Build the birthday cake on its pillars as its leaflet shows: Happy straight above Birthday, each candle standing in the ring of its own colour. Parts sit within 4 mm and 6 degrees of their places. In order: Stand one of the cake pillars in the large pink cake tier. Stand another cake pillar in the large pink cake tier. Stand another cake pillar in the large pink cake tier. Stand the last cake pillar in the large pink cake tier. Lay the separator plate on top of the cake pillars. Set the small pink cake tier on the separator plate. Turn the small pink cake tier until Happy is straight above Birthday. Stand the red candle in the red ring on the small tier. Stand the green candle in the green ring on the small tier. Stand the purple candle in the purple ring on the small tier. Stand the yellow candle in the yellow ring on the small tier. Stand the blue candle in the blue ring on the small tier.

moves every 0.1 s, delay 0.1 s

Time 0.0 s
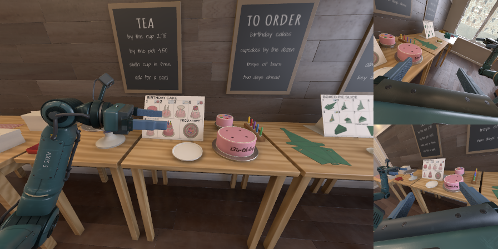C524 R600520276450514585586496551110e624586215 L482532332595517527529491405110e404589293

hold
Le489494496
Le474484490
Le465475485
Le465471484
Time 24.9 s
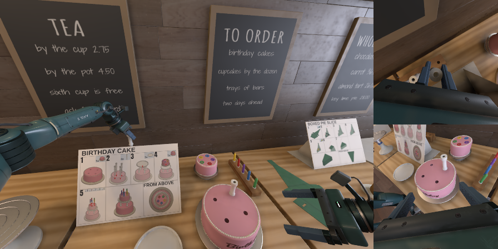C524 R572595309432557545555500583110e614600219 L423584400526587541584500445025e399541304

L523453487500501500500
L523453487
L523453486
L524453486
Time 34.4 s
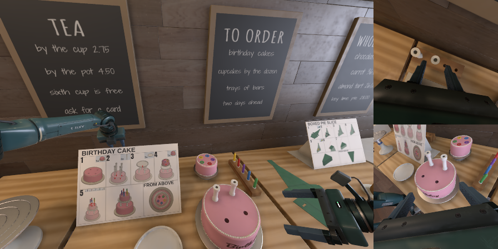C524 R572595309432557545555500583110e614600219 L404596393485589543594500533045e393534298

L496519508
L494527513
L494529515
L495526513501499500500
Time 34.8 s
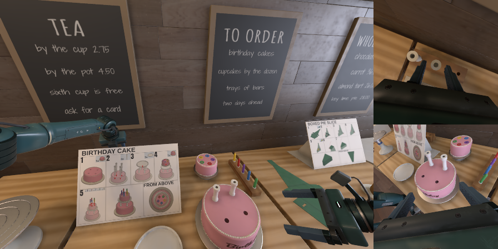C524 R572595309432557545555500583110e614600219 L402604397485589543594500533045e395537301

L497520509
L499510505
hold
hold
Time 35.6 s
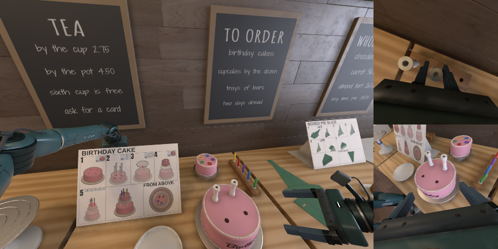C524 R572595309432557545555500583110e614600219 L401611400485589544594500534025e399543305

L500500500
hold
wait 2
L500486500
L500471500
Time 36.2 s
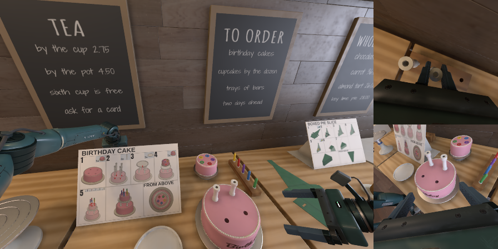C524 R572595309432557545555500583110e614600219 L401609400485589544594500533025e399542304

L501459499
L504455498500501501500
L512453494500502501500
L521452490499504500500
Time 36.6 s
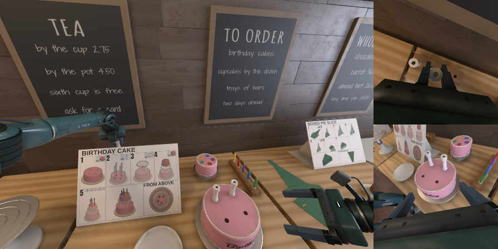C524 R572595309432557545555500583110e614600219 L403591399485588544595500532025e397534302

L527453487499505500500e497477490
L529454486500506500500e499477493
L530455485500506500500e500479493
L531455485500506500500e502480494
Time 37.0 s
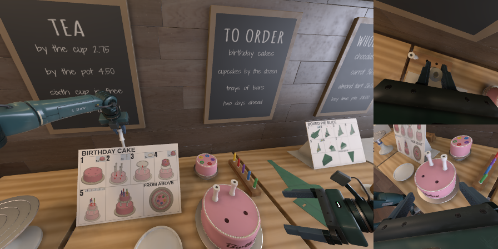C524 R572595309432557545555500583110e614600219 L415571393489588545597500524025e396525298

L531455485500506500500
L531455485500506500500
L534457484499506500500
L538462482499507500500
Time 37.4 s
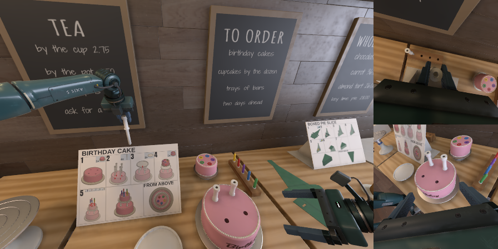C524 R572595309432557545555500583110e614600219 L429552387493589546599500515025e399517297

L543470480500508500500
L546479477500509499500
L549488476500510500500e510487499
L551495475500510500500e511488500
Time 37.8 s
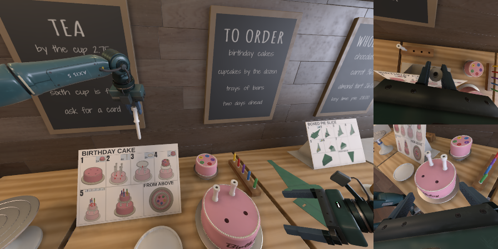C524 R572595309432557545555500583110e614600219 L446542379498589547600500504025e401513296

L552499474500510500500e513490502
L552500474499510499500
L552500475499510499500
L552501475500510500500
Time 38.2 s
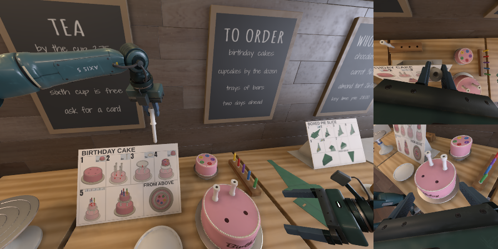C524 R572594309432557545555500583110e614600219 L471541367506589546599500488025e409507298

L552501474500510500500
L552500474500510500500
L551500475500510499500e526489505
L551500475500510499500
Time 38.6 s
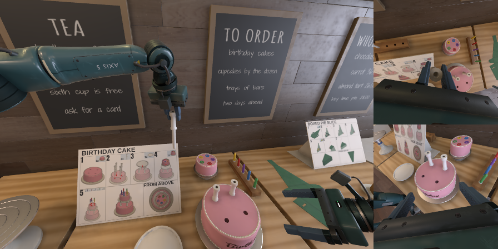C524 R572594309432557545555500583110e614600219 L490541357511589545597500475025e416505300

L551501474500510500500
L552504474499510500500
L551509475500510500500
L549516476500510499500
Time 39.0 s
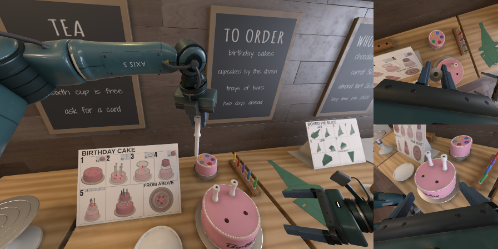C524 R572595309432557545555500583110e614600219 L512543346518589543592500461025e429501302

L545524477500509499500e531502505
L541531479500508500500e530504505
L538537480500508500500e530509507
L536541481500508500500e529513508
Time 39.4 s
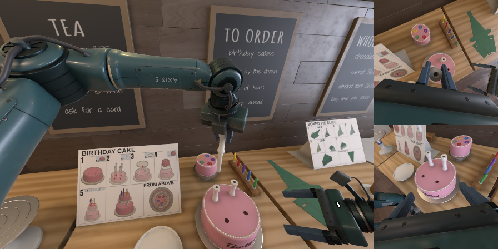C524 R572595309432557545555500583110e614600219 L531554337523589540586500450025e443502305

L534542483500507499500e530515507
L534542483500507499500e531516505
L534541482500507500500
L532540483500506500500
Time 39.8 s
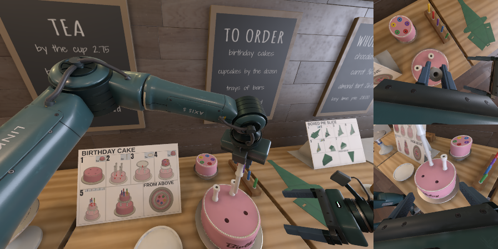C524 R572594309432558545555500583110e614600219 L548574328528589537580500440025e460510308

L524535487500505500500
L514528493
L506516497
hold
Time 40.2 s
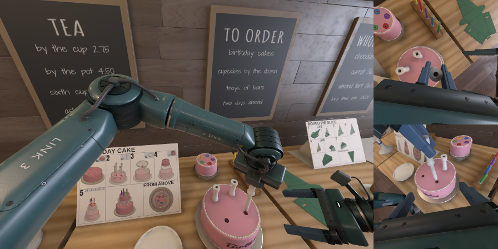C524 R572594309432557545555500583110e614600219 L555585325529589536577500436025e467515308

hold
hold
L499505500
L499511499
L500516499
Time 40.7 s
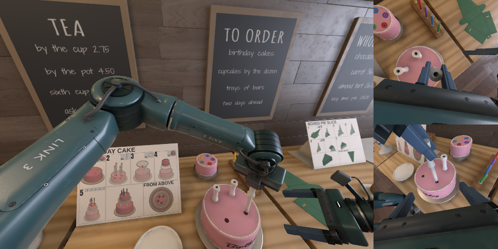C524 R572594309432557545555500583110e614600219 L555587325529589536577500436025e468517309

L500517500
L500525500
L500531500
L500532500
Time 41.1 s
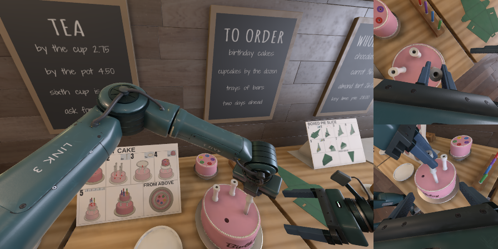C524 R572594309432557545555500583110e614600219 L556597324529589536577500436025e470522310

L500528500
L500523500e505509501
L500517500
L500509500
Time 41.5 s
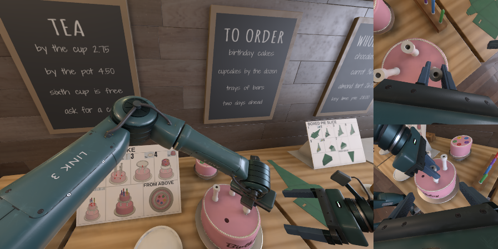C524 R572594309432557545555500583110e614600219 L556608325529589536577500436025e473526311

hold
hold
hold
L500500500500501500517
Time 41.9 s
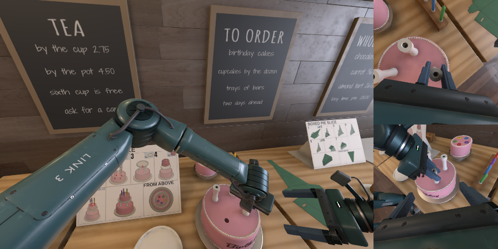C524 R572595309432557545555500583110e614600219 L555609325529589536577500436025e473527311

hold
hold
hold
hold
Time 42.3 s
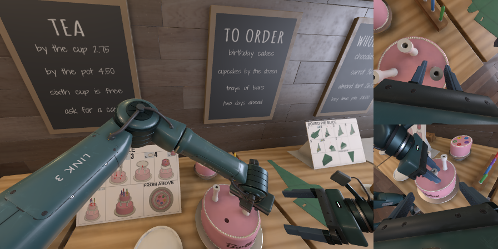C524 R572595309432557545555500583110e614600219 L555610325530589536577500436042e473527311

hold
hold
hold
hold
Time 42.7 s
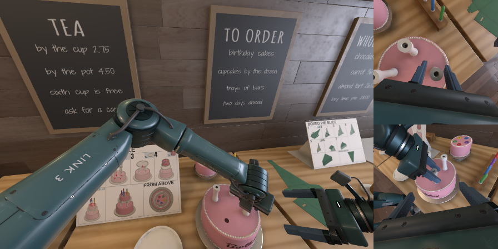C524 R572595309432557545555500583110e614600219 L555610325530589536577500436042e473527311

hold
hold
L496488495
L491475491
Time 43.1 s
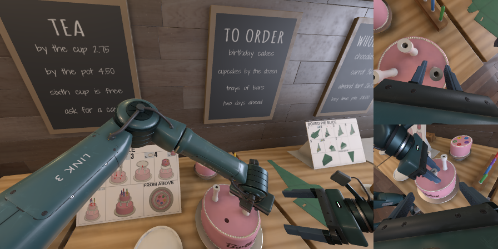C524 R572595309432557545555500583110e614600219 L555609324529589536577500436042e473527311

L484465490500499500500
L478462493500497500500
L470463503500495500500
L463466513500494500503e462476498
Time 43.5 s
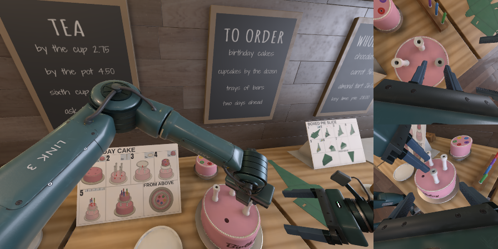C524 R572595309432557545555500583110e614600219 L546592322529588537579500439042e461515310

L459467518499493500500e459478496
L457468519499492500500
L456470520500492501500
L456472520500492501500
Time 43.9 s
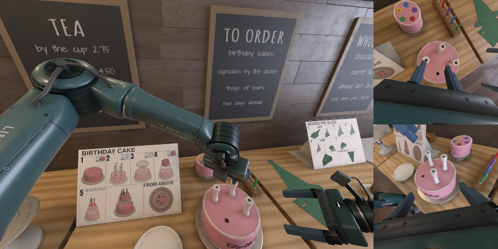C524 R572595309432557545555500583110e614600219 L530580328525588539584499446045e448509309

L454476521500492501500
L452481522500491500500
L450487523499491500500
L449492523499491501500e461502489
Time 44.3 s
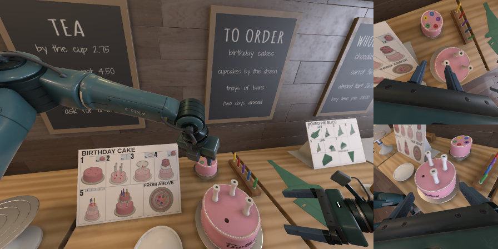C524 R572595309432557545555500583110e614600219 L510571337520589542590499457045e429506305

L449497523500490501500e463504488
L449499523500490500500e464507487
L449500524500491500500
L449499524500491500500
